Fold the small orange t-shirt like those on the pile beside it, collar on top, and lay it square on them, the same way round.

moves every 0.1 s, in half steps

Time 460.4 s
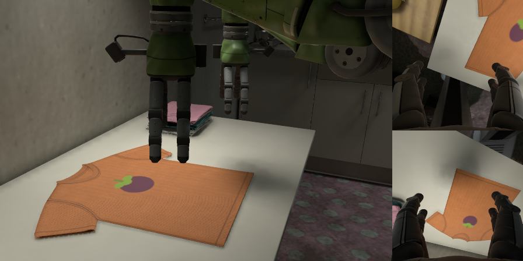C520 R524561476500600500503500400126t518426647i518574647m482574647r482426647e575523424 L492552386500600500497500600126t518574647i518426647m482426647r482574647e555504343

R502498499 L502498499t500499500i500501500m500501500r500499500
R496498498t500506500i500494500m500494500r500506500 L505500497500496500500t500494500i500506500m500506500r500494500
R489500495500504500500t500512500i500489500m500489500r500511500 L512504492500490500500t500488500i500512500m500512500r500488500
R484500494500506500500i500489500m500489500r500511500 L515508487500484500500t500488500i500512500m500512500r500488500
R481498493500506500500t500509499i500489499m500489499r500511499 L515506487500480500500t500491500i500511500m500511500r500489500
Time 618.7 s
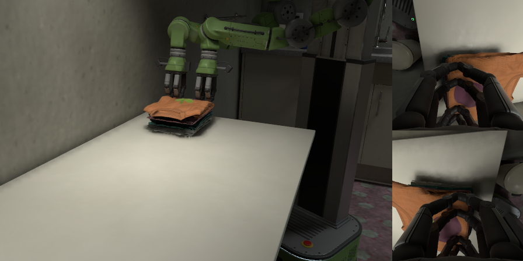C520 R480590598494598481534520592000t519496645i518505645m482504645r482495645e553535643 L509590587493598482466480408000t519504645i518495646m482496645r482505645e590528589

R506504508 L506502505
R506504508 L506502505
R506504508 L506504508
R506504508 L504504507
R506506508 L506504505
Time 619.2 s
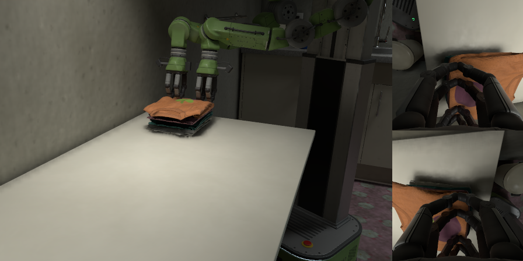C520 R481590599494598481534520592000t519496645i518505645m482504645r482495645e554535644 L509591589493598482466480408000t519504645i518495646m482496645r482505645e590528590

L505502504
R506506505 L505502504
hold
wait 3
R505504504
R505498504 L503494501
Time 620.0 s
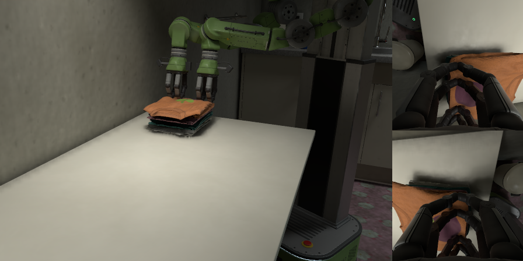C520 R481590600494598481534520592000t519496645i518505645m482503645r482494645e555535644 L510591589493598482466481408000t519504645i518495646m482496645r482505645e590528590

R504490502 L503486501
R504484502 L503480501
R503478501 L502478499
R503476501 L503476498
R502474499 L503476498
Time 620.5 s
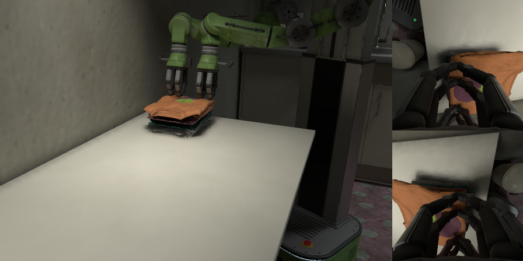C520 R481586600494598481534520592000t519496645i518505646m482504645r482495645e555534644 L510586589493598482466481408000t519504645i518495646m482496645r482505645e591527590

R502474499m500462471 L503474501
R502476499 L503476501
R503484501 L503484501
L502494499
hold
hold
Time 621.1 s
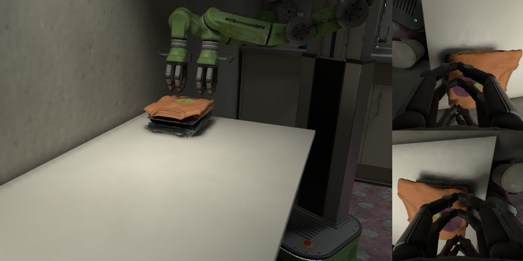C520 R481582600494598482534519592000t519496645i518505646m482504645r482495645e554533644 L510582589493598482466481408000t519504645i518495646m482496645r482505645e590526590

Rt500522486i500467477m500469478r500532478 Lt499478486i500533477m500532478r500468478
Rt500516491i500475486m500477486r500524486 Lt499485491i500525485m500523486r500477486
R503494501t500509494i500482490m500484490r500517490 L503492501t500491494i500518490m500517490r500484490
R503484501t500484502i500510501m500512501r500490501 L503484501t500516502i500490501m500489501r500511501
R503476501t500458503i500544503m500545503r500456503 L504476499t500543503i500456503m500455503r500544503
R502472499t500452503i500554503m500554502r500446502 L504474499t500550502i500447503m500446502r500551503
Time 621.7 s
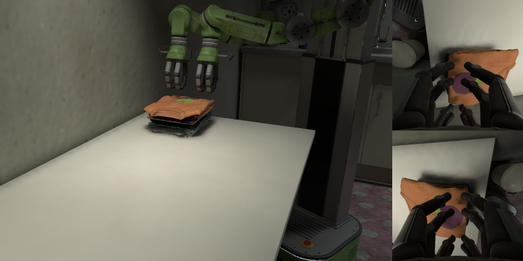C520 R481579600494598482534520592039t518470649i518525649m482526649r482475649e554532644 L510579589493598482466481408039t519531649i518475649m482474649r482526649e590525590

R502472499t500458499i500547500m500546500r500454500 L504472499t500541499i500453500m500454500r500546500
R503474501t500479497i500524497 L506474498r500524497
R502474503m500508498r500492498 L509474499502500499500t500507499
R502474503i500502499 L509474499t500501500i500497499m500498499r500503499
R501472504t500501500 L512472499
